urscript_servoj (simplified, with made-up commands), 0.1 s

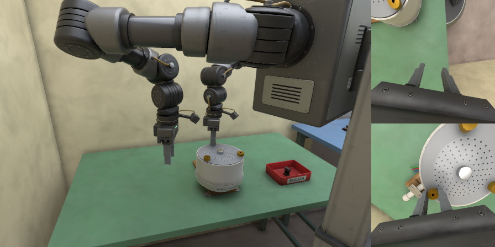R joints 83 -6 -110 93 -71 -8 147, 416 24 177, 0 0 -100, -66 75 0, 25. L joints 97 47 -125 137 -66 -18 -141, 341 307 234, 0 0 -100, -69 72 0, 42. Torso joints 915. Base. Camera -210 676 596, 73 -58 -35, -62 -78 0
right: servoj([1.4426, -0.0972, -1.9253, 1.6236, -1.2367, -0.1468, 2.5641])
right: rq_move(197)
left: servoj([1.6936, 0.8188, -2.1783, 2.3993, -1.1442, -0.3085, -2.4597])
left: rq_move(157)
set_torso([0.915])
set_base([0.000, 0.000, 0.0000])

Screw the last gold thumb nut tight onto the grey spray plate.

right: servoj([1.4385, -0.0964, -1.9230, 1.6202, -1.2379, -0.1485, 2.5870])
right: rq_move(255)
left: servoj([1.6943, 0.8198, -2.1780, 2.3994, -1.1444, -0.3077, -2.4604])
set_base([0.000, 0.000, -0.0003])
